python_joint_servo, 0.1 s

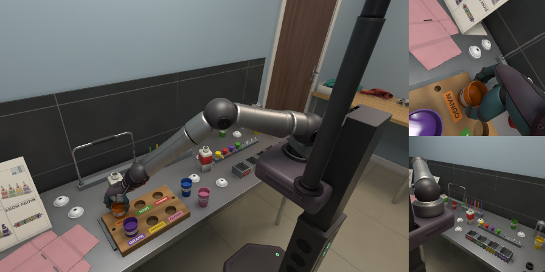R joints -65 76 -11 56 -29 18 55, 451 592 74, 2 -3 -100, 82 58 0, 51, tips 15 12 124, 24 78 125, 6 78 125, -10 41 58, -22 41 52. Torso joints 816. Base. Camera -256 783 828, 64 -57 -52, -64 -77 5
arm.servo_j([-1.135, 1.329, -0.189, 0.986, -0.512, 0.307, 0.963])
arm.gripper.move(0.051)
arm.move_thumb(0.015, 0.012, 0.124)
arm.move_index(0.024, 0.078, 0.125)
arm.move_middle(0.006, 0.078, 0.125)
arm.move_ring(-0.010, 0.041, 0.058)
arm.move_little(-0.022, 0.041, 0.052)
torso.move(0.816)
base.move(0.000, 0.000, 0.000)

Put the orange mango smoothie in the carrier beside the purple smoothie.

arm.servo_j([-1.128, 1.260, -0.173, 1.032, -0.511, 0.325, 0.937])
arm.gripper.move(0.070)
arm.move_thumb(0.015, 0.003, 0.124)
arm.move_index(0.024, 0.088, 0.125)
arm.move_middle(0.006, 0.088, 0.125)
arm.move_ring(-0.010, 0.040, 0.062)
arm.move_little(-0.022, 0.041, 0.055)
